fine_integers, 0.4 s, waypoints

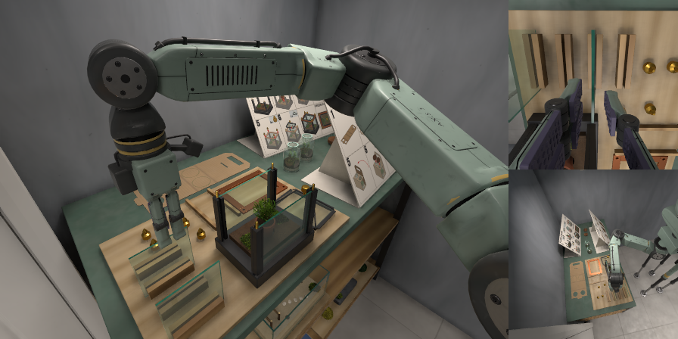R 640 222 144, 0 0 -100, 100 5 0, 23. Base. Camera 312 295 444, 66 -53 -53, -63 -77 -1
64048,22194,14358,-21614,-22752,28,2285,0,0,0

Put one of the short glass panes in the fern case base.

63960,22198,11913,-21623,-22791,-43,1800,-1,-7,-1
